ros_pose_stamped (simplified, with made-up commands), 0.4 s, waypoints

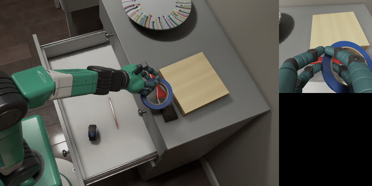R 566 101 1061, 80 7 -59, 5 -100 -4, 0, tips 19 -8 146, 18 5 146, -18 16 147, -18 -14 146. Camera 257 -285 1964, 25 35 -90, 92 -38 10
pose: {position: {x: 0.5664, y: 0.1007, z: 1.0611}, orientation: {x: -0.893, y: -0.014, z: -0.449, w: 0.030}}
gripper: {position: 0.0000}
thumb: {thumb_x: 0.0186, thumb_y: -0.0079, thumb_z: 0.1458}
index: {index_x: 0.0184, index_y: 0.0052, index_z: 0.1462}
middle: {middle_x: -0.0184, middle_y: 0.0156, middle_z: 0.1472}
ring: {ring_x: -0.0184, ring_y: -0.0138, ring_z: 0.1462}

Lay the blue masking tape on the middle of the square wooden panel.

pose: {position: {x: 0.7098, y: 0.1113, z: 1.0684}, orientation: {x: -0.903, y: -0.073, z: -0.422, w: 0.045}}
thumb: {thumb_x: 0.0186, thumb_y: -0.0053, thumb_z: 0.1450}
index: {index_x: 0.0184, index_y: 0.0015, index_z: 0.1443}
middle: {middle_x: -0.0184, middle_y: 0.0089, middle_z: 0.1448}
ring: {ring_x: -0.0184, ring_y: -0.0092, ring_z: 0.1447}
